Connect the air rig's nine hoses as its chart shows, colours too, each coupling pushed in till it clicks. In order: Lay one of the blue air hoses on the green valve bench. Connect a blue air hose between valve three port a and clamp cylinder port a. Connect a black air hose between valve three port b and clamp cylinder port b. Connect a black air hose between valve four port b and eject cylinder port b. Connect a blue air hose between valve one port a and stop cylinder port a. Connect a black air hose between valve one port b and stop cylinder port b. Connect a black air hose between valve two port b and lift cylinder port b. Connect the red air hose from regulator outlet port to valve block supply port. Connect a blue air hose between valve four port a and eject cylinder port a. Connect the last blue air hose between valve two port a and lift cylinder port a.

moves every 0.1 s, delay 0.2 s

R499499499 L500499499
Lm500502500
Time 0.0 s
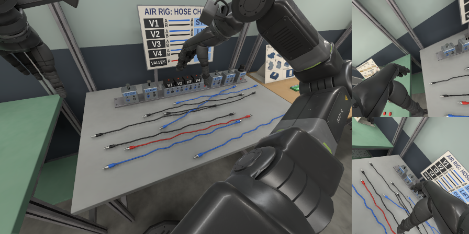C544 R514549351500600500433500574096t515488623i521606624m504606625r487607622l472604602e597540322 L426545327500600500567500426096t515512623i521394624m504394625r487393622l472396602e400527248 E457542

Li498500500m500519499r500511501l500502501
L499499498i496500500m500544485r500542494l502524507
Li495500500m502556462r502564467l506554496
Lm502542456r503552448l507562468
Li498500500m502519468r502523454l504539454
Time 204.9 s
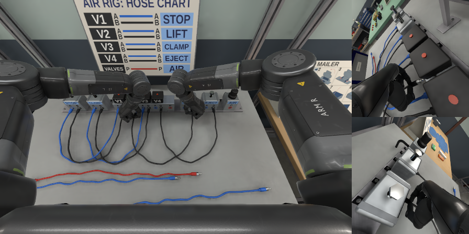C555 R519633348483598496598517493000t517538606i519553607m507545562r490542556l478542551e565552318 L449634343519598490598482509000t516461606i519446608m507455563r490457555l478458550e405553311 E500554

hold
hold
hold
hold
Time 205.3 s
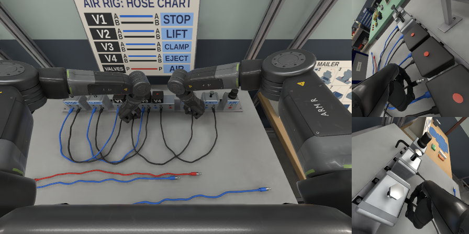C555 R519633348482598496598517493000t517538606i519553607m507545562r490542556l478542551e565552318 L449634342519598490598482509000t516461606i519446608m507455563r490457555l478458550e405552311 E500554

L501500499
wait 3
L501499502499495500500
L501499505498491500500
L501500507
L500500508
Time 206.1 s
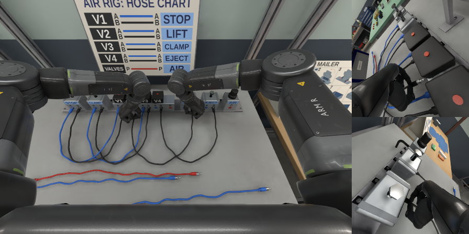C555 R519633348482598496598517493000t517538606i519554607m507545562r490542556l478542551e565552318 L449634343519598490597482515000t516461606i519446608m507455563r490457555l478458550e406553311 E500554

L500500508500499500500
L501499509
L501499508
L501499507
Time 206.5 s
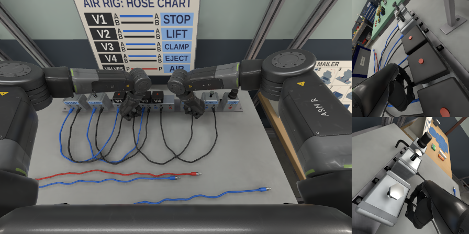C555 R519633348483598496598517493000t517538606i519554607m507545562r490542556l478542551e565552318 L449634346520598490597482518000t516461606i519446608m507455563r490457555l478458550e408554312 E500554

L500498507
hold
hold
hold
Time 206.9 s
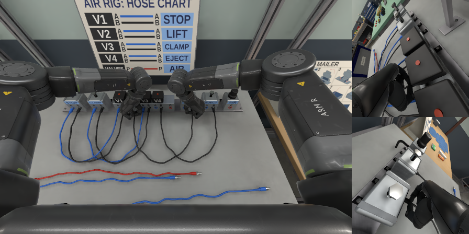C555 R519633348482598496598517493000t517538606i519553607m507545562r490542556l478542551e565552318 L449634348519597489597483518000t515461606i519445608m507455563r490457555l478458550e409554313 E500554

Li505523482
hold
L501498507
L501498508
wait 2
L504500499
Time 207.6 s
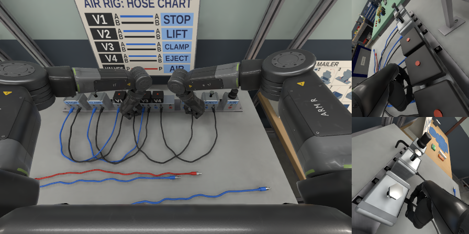C555 R519633348483598496598517493000t517538606i519553607m507545562r490542556l478542551e565552318 L449634348519597489597483519000t515461606i519445609m507455563r490457555l478458550e409554313 E500554

L506501491
L506501486
L502500485
L500499490
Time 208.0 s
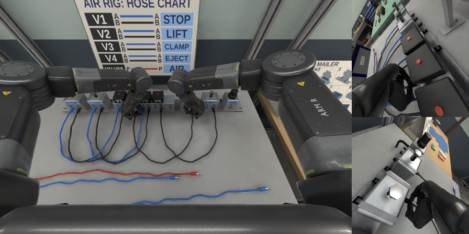C555 R519633348482598496598517493000t517538606i519553607m507545562r490542556l478542551e565552318 L451634345520598490597482518000t515461606i519446608m507455563r490457555l478458550e408554312 E500554

hold
L501499499
hold
hold
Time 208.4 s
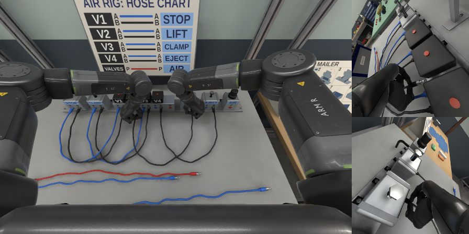C555 R519633348482598496598517493000t517538606i519553607m507545562r490542556l478542551e565552318 L451634342520598490597482518000t515461606i519446608m507455563r490457555l478458550e407554311 E500554

R501498505
R500498508
R500498510
R501498512
R501498512
Rt504523483i505478483r500501500
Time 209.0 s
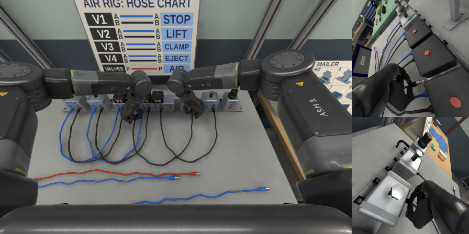C555 R519633349483598495598517493000t517538606i519554608m507545562r490542556l478542551e564552318 L451634342520598490597482518000t515461606i519446608m507455563r490457555l478458550e407554312 E500554

R501498508
R501498508
hold
hold
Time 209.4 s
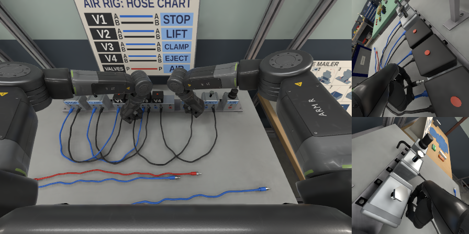C555 R519633350483598496598517493000t516538606i519554608m507545562r490543556l478542551e564552318 L451634342520598490597482518000t515461606i519446608m507455563r490457555l478458550e407554312 E500554

R500498505 L500500501
R500498501
R500499498
R500499496
R500499496
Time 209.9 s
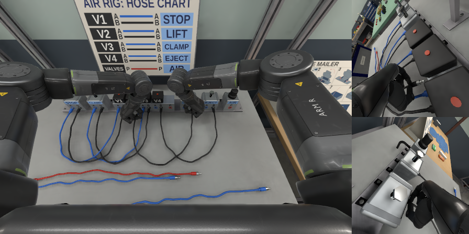C555 R519633349482598496598517493000t517538606i519554608m507545562r490543556l478542551e565552318 L451634342520598490597482518000t515461606i519446608m507455563r490457555l478458550e407554311 E500554

hold
hold
Rt504521485i505479484
Rt503519488i504481487m500500501
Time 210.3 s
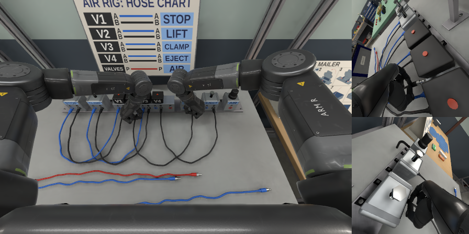C555 R519633348482598496598517493000t517538606i519554608m507545562r490543556l478542551e565552317 L451634341520598490597482518000t515461606i519446608m507455563r490457555l478458550e407554311 E500554

Rt503516490i504483489r500500501l501500501 L500497498503504500500
Rt502513492i503486491m500500502l501499502 L500494496507511501500e495490498
Rt502510494i502489493m500500503r500499502 L500494496508513501500
Rt502509496i502490495m500499503r500499502l500499502 L500495499506509501500
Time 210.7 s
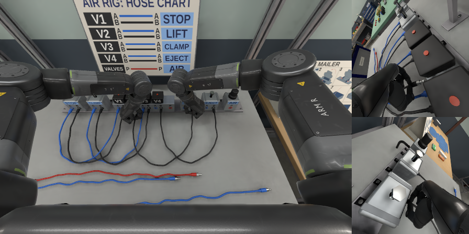C555 R519633348482598496598517493000t517538606i519553608m507545563r490543557l478542552e565552317 L451634341519598492598482512000t515461606i519446608m507455563r490457555l478458550e405552310 E500554

L500498502
R499499497t502510495i502489494m500499502r500499502l500500502
Rt502511494i502488493 L500498500
Rt502512493i503488492r500500501 L499495498
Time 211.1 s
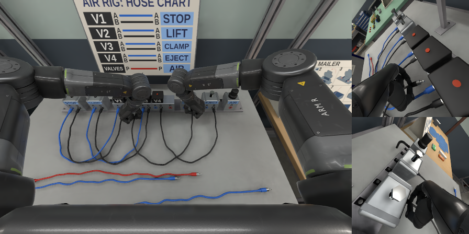C555 R519633348482598496598517493000t517537607i519553609m507544566r490542559l478541554e565551317 L450633342518598496598482503000t515461606i519446608m507455563r490457555l478458550e405550310 E500554

Rt502513493 L499494497
Ri503487491
Rt502514492 L500498498
hold
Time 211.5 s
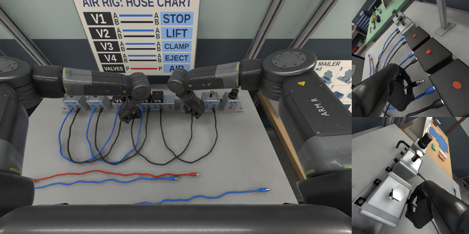C555 R519633348482598496598517493000t517537606i519553608m507544566r490541559l479541554e565551317 L450632341518598496598482503000t515461606i519446608m507455563r490457555l478458550e404550309 E500554

Rt503515491i503486490m500501499r500500499l501500499
hold
Rt503516491i504485490
hold
Rt503517490i504484489r500501499 L500498498
hold
Rt503518489i504483488m500500499l500500499
Rt503517490i504484489
Rt503514492i503487491
Rt502511494i502489494m500500501l500500501 L500500498500500501500
Rt502507496i502492496m500500502r500499501 L497504495501499506500
Rt501506497i501493497m500500503r500499502l501500502 L494510491503498511500
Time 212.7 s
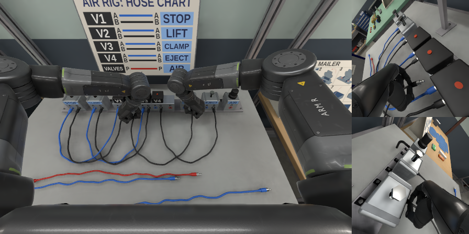C555 R519633348482598496598517493000t517537606i519553608m507544565r490542559l478541553e565551317 L450631341518598496598482503000t515461606i519446608m507455563r490457555l478458550e404550309 E500554

L494516489503498513500
Rt501508496i500492495r500500502l501499501 L495519490503498511500
L497518494502499507500
Rt501510495i501490494 L498515497
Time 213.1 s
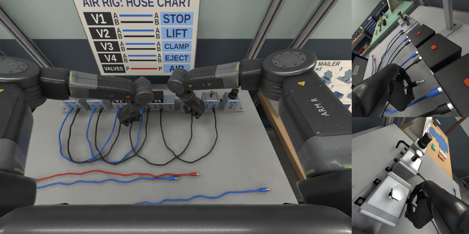C555 R519633348482598496598517493000t517537607i519553609m507544568r490541560l479541555e565551317 L447636339505600499600495505000t515461606i519446608m507455563r490457555l478458550e409553312 E500554

L500509499500500501500
hold
Rt501511494i495491493r500500499
hold
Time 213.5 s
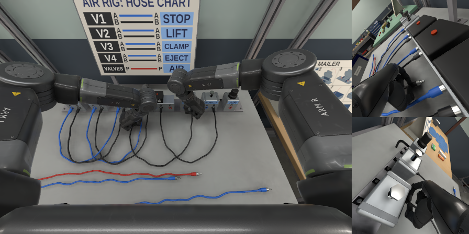C555 R519633347483598496598517493000t518537607i526552609m507544569r490541561l479540555e565552317 L446641338500600500600500506000t515461606i519446608m507455563r490457555l478458550e410556313 E500554

Rt501512493i496489492m500500499
hold
Rt503513493i501486491l500501499 Lt506479485i505520484m500500501r500500501l500500501
Rr500500499 Lt504490494i502509492m500501505r500501502
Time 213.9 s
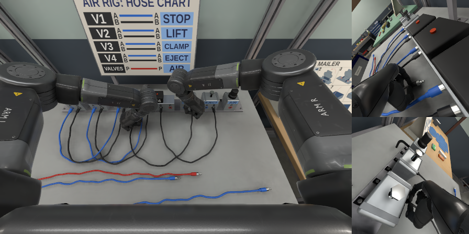C555 R519633348482598496598517493000t516538606i520554609m507544568r490541561l479540555e565552317 L446641338500600500600500506000t515461606i519446608m507455563r490457555l478458550e410555312 E500554

Rt504514492i503485490 Lt503503500i499495498m500503508r500502506l501502505
Rm500500499 Lt503509501i499490500m500501505r500502509l501503508
Rt504515491i503484489 Lt503511501i499489500m500500503
Ri504484489r500501499 Lt502510501i499491501m500500502
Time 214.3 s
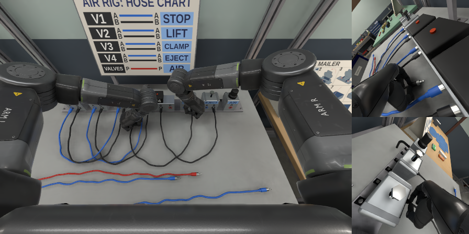C555 R519633348482598496598517493000t515538606i519554609m507544568r490541560l479541554e565551317 L446642338500600500600500506000t516462606i519443607m507457569r490459559l478460554e410556312 E500554

Rt504516491i503483488l500500499 Lt501507500i499494500m500500505r500500502
Rt504517490i503483487m500500499 Ll500500501
L500499499500503500500i499499500
Rt504518489i503482486r499500499 L500500499500508500500t500500501
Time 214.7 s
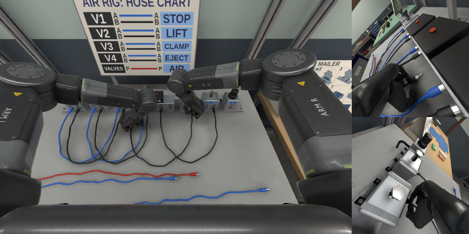C555 R519633348482598496598517493000t515538606i519554609m507544567r490542559l479541554e565551317 L446642338500600500600500506014t518473606i517433608m507457573r490460566l479461559e410556312 E500554

Ri504481486 L500500499501510500500i500501500
Rt505519488m500500499 Lt499498500i500502500
Ri504481485r500500499l500501499 Lt499498499
Ri505480485 Lt500488495i502511495m500500498r500500498l501499498
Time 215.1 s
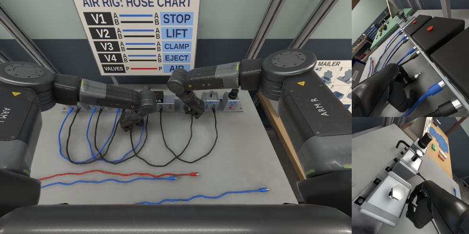C555 R519633348482598496598517493000t515538606i519554609m507544566r490542558l478541553e565551317 L446642338500600501600500497014t519473607i517433607m507457574r490460566l478461560e410555312 E500554

Rt505520487i505480484 Lt501480491i503518491m500500497r500500497
Ri505479484m500500499 Lt502480490i504518490m500500497l501499497
Rt505521486i505479483r500501499 Lt499508504i498492505m500500502r500500502l500500501
Lt499511505i498490506m500500502r500500502
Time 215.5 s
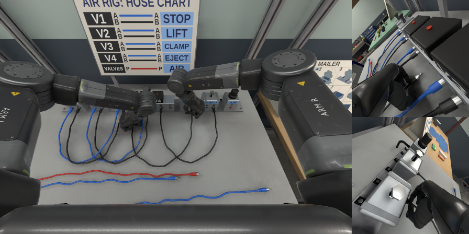C555 R519633348482598496598517493000t515538606i519553609m507544565r490542558l478541552e565551317 L446642338500600501600500496000t518462602i519443603m507457572r490459564l479460558e410555312 E500554

Rt505522485i505478482l500500499 Lt499513505i498488506
Rm500501499r500500499 Lt499507502i499495503m499500501r500500501
Rt506523484i506477481 L500500499t500497500i500504501
hold
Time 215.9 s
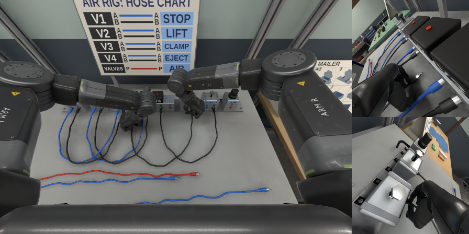C555 R519633348482598496598517493000t515538606i519553609m507544564r490543557l478541552e565551317 L446642338500600501600500496011t517472607i518436608m507457574r490460566l479461559e410555312 E500554

Li501505500
Lt500496500i501505500
Lt500497500i501505500
Li500505500
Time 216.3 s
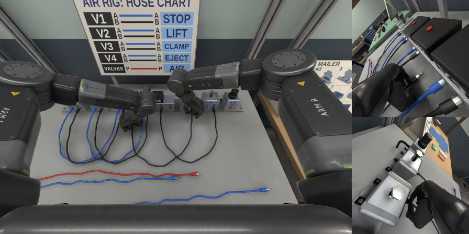C555 R519633348482598496598517493000t515538606i519553609m507545563r490543556l478541551e565551317 L446642338500600501600500496005t518468607i518440608m506457574r490460566l479461559e410555312 E500554

Lt500498499i500505500
Lt500497499i500505500
Li500499500
Lt500496500
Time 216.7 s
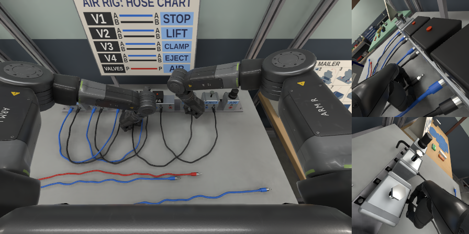C555 R519633348482598496598517493000t515538606i519553609m507545563r490543556l478541551e565551317 L446642338500600501600500496000t517465607i519445608m506457574r490460566l479461559e410555312 E500554

Lt501495497i501506497m500500499r500500499
Lt502487492i503515492m500500497r500500497l500500498
Lt503479485i505522485
Lt504478484i505521484m500500497r500500497l501500497
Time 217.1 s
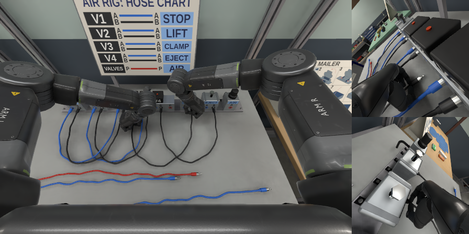C555 R519633348482598496598517493000t515538606i519553609m507545563r490543556l478541551e565551317 L446642338500600501600500496000t517463606i519445607m506457574r490460566l479461559e410555312 E500554

L501496499i505521485m500500497r500500497
L501489499t503480487i504519487m500500497l501499498
L500479498t503481488i504518488m500500497r500500497l500500498
L500472496t502485491i503515491m500500497l500500498
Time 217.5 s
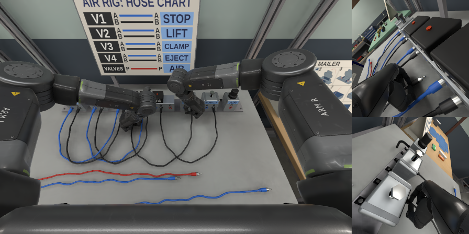C555 R519633348482598496598517493000t515538606i519553609m507545563r490543556l478541551e565551317 L446641338500600501600500496000t518462605i519447607m506457569r490460562l479460556e409554312 E500554

L501469493t501489494i502512494m500500497r500500497l500500498
L502470490t501490494i502511494m500500497r500499497l500499498
L502477491m500500497l500499498
L501488495t502489494m500499498r500499498l500499498
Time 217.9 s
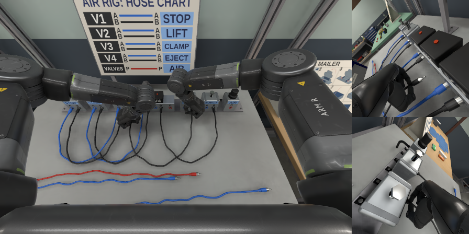C555 R519633348482598496598517493000t515538606i519553609m507545563r490543556l478541551e565551317 L446631336501600501600499496000t517463606i519447608m506457566r490460559l479460554e407548311 E500554

L500496498r500499498
Lm500498499l500499499
Lr499499499
L501496498r499498499
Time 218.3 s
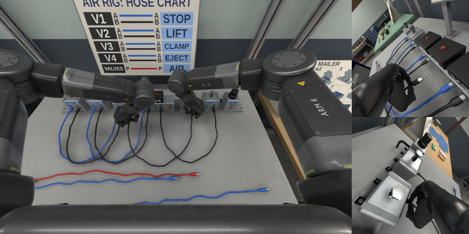C555 R519633348482598496598517493000t515538606i519553609m507545563r490543556l478541551e565551317 L447627335500600501600500496000t518463606i519447608m506456563r490458556l478459551e406547310 E500554

L501484496
Re499500500 L501473492499500498500r500499500e496477496
L503471486498498493500e491472492
L504479485497496489500e485480489
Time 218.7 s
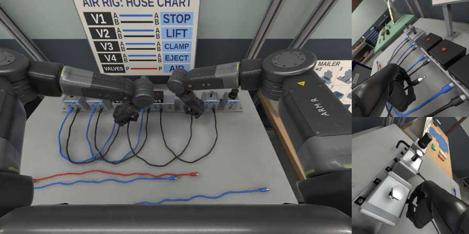C555 R519633348482598496598517493000t515538606i519553609m507545563r490543556l478541551e565551317 L447622333501600500600499496000t518463606i519447608m506455563r490457556l478458551e405543310 E500554

L504497499497496489500e488498493
L503514517498497491500e495511499
L503526524499498494500e506517505
L502529521t501487493i502512493e509519507
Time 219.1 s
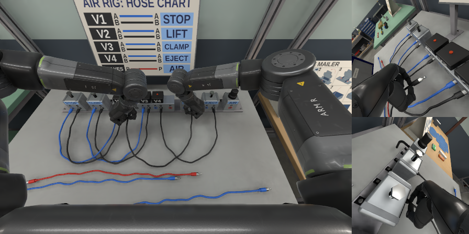C555 R519633348482598496598517493000t515538606i519553609m507545563r490543556l478541551e565552317 L449620333515599497599485501000t518463606i519447608m506455563r490457556l478458551e401540307 E500554

L501527515t502485491i503514491e508521506
L500521510t502483489i503516489e505519504
L500512505t503481487i504518487
L500504501t503482488i504517488
